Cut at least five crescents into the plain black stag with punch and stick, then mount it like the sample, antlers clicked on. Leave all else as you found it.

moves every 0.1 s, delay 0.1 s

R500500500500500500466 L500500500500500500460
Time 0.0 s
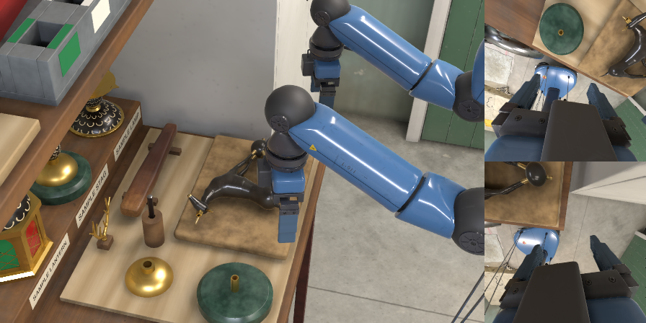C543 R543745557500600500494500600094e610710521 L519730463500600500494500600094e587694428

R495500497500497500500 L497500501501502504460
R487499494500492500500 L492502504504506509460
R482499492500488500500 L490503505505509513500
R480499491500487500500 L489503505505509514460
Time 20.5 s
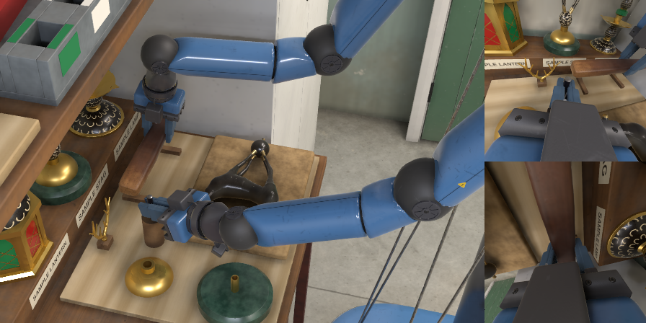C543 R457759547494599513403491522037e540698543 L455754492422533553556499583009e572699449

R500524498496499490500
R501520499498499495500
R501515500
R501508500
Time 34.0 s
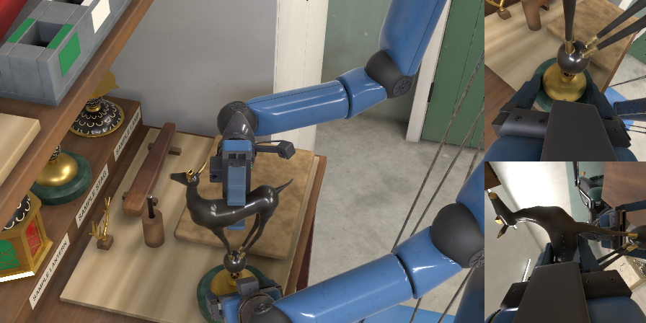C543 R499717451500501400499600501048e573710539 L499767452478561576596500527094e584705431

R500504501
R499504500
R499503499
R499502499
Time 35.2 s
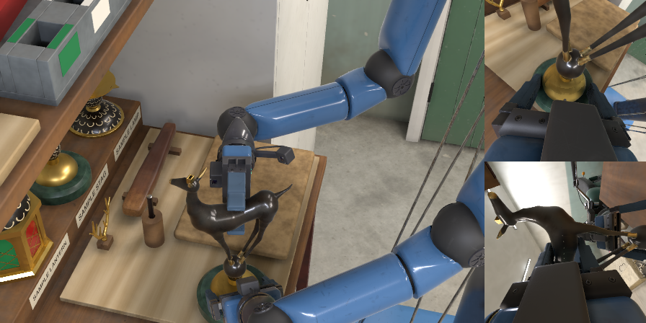C543 R499720451499500400499600500048e572710539 L499767452478561576596500527094e583705431

hold
hold
hold
hold
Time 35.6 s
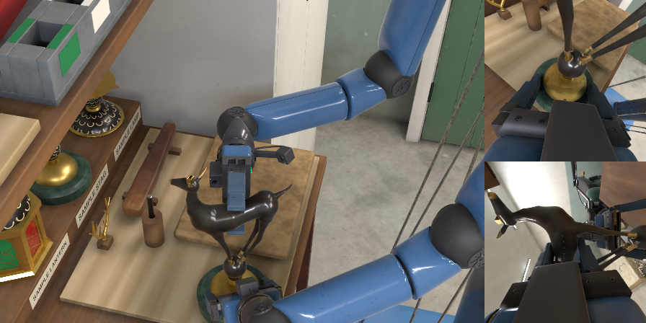C543 R499720451500500400499600500048e573710540 L499767452478560577596500527094e584705431

hold
R499500499500508500500 L500502500
R498501499500516500500 L500503500
R498501499499518500500
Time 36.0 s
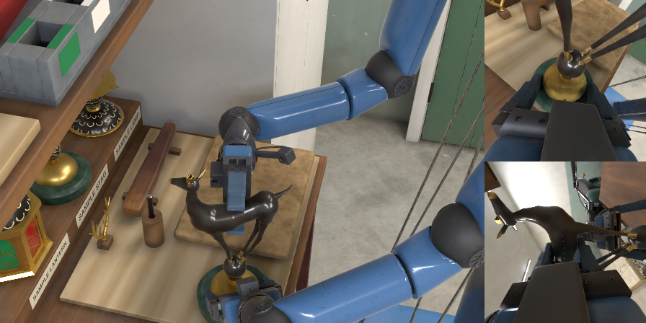C543 R499720451495500400499600500048e575711540 L499767452478561577596500527094e583705431

R498501500500518500500
R497501500500518500500
R498501500500516500500
R499498500500510500500
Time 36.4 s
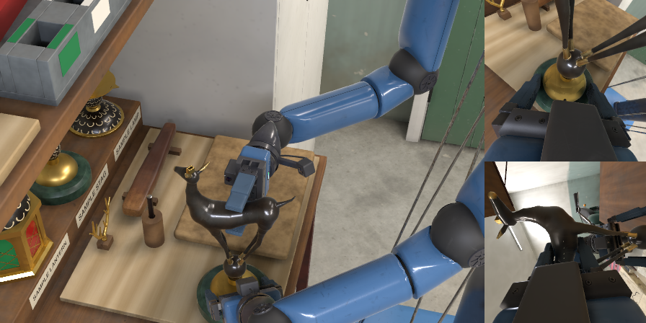C543 R498720451467500406499600501048e587712545 L499767452478560577596500527094e583704431

R499496500
hold
hold
hold
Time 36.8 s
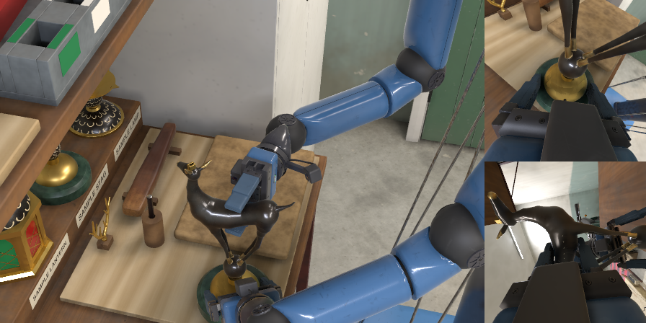C543 R497720451459500409500600501048e590712546 L499767452478560577596500527094e583704430

R500497500
R500500500500500500522
hold
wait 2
R500502500500500500500
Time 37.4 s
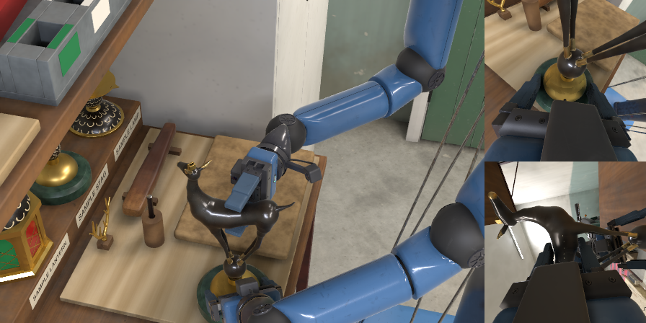C543 R497720451459500409499600500058e589712546 L499767452478560577596500527094e583704431

hold
R501501502
R506501514
R511501526
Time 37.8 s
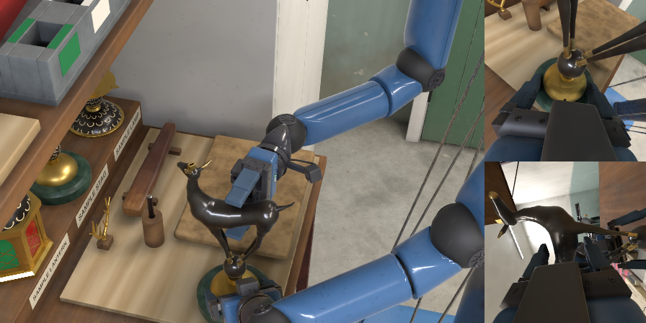C543 R497720452459500409499600500070e590712546 L499767452478560577596500527094e583704431

R513501530501500500500
R512500527503500499500
R508500517509502496500
R504500507515503494460
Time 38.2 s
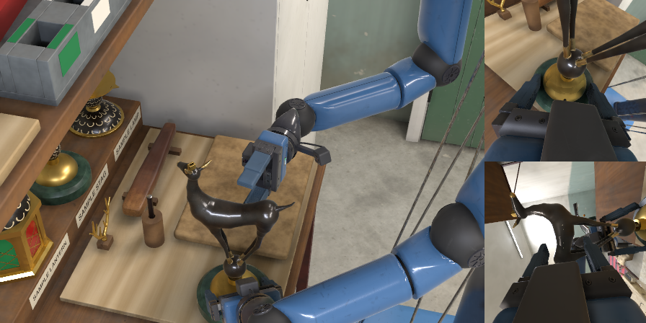C543 R503720464459502409500600503070e599711551 L499767452478560577596500527094e583704430

R501499502517503494460
R501499501517503494460
R501499501517504494500
R501499502517504493460
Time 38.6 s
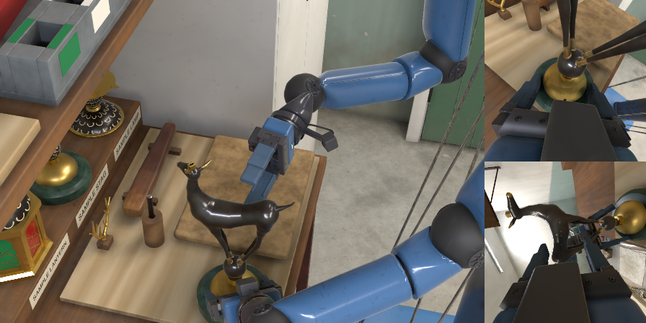C543 R504720466456528414509596526064e601711552 L499767452478560577596500527094e583704430

R501499502517504493460
R500499501517504494465
R501499500517504494500
R501498499517503493500
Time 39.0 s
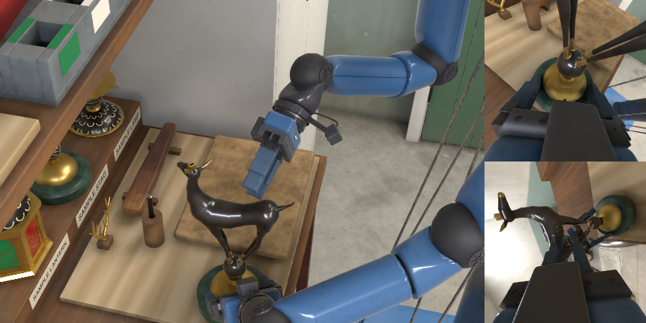C543 R505719467455553428521585549030e596712550 L499767452478560577596500527094e583704430

R500499499517503493500
R500499499518504494500
R500501498518504494500
R500503496516503494500
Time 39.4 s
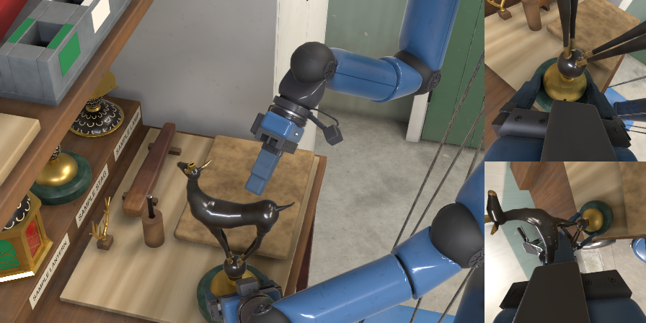C543 R506718466458574447532567567000e585712543 L499767452478560577596500527094e583704431

R506503492513503498500
R513501486510503502500
R514500478510503503500
R510501471512503502500
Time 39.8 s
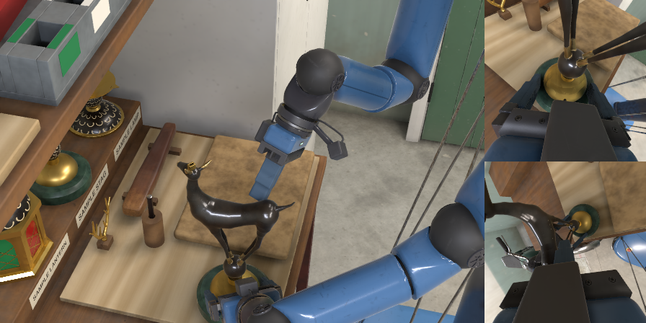C543 R508719463458584465538551577000e579711535 L499767452478560577596500527094e583704431

R501501463515502498500
R490500459515502493500
R476500464512501487500
R465500475507500483500
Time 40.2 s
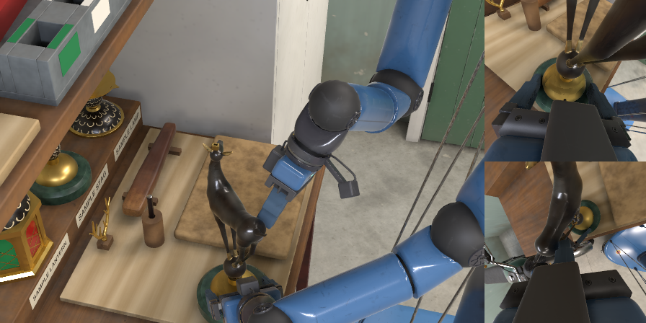C543 R509720448460590486542532585000e570705516 L499767452478560577596500527094e583704431

R459499491500499482500
R458500507495498483500
R463500522489498487500
R472500533484498491500
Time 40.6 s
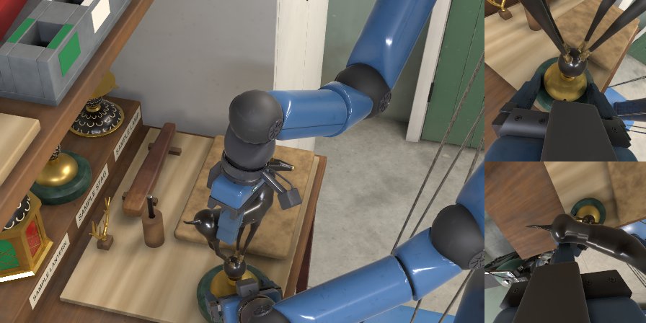C543 R493720442485598489548517586000e551693504 L499767452478560577596500528094e583704430

R486500540482499498500
R500501541482500504500
R516502537485501509500
R529502531489502514500
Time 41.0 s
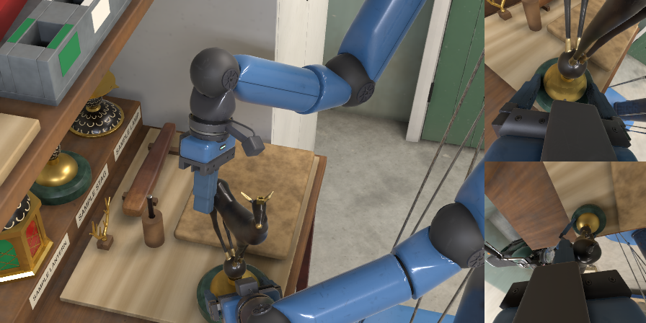C543 R486719459490593464547537580000e551700520 L499767452478560577596500527094e583704430

R538502518496503517500
R542500504502504517500
R540500488507504515500
R533500474512504512500
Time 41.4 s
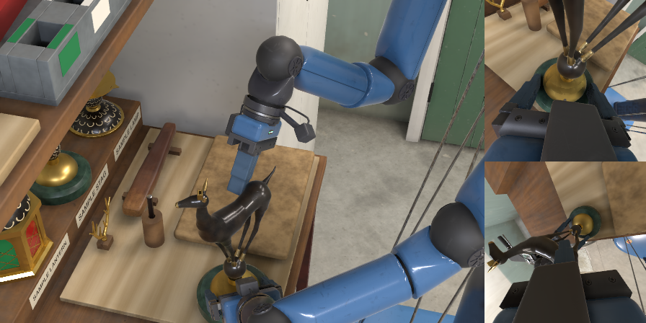C543 R501719467467585458540553575000e574710534 L499767452478560577596500527094e583704430

R521501464516504506500
R508501458517504499500
R492500458516503493500
R478500464513501488500
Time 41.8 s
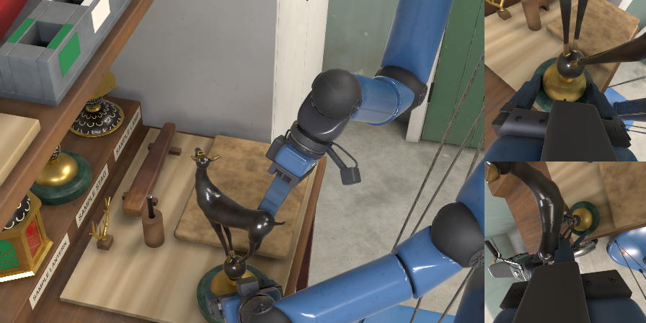C543 R511720453456588479540540583000e574708523 L499767452478560577596500527094e583704431

R467500476507500484500
R460499489502499482500
R458499505495498483500
R461500518489498486500
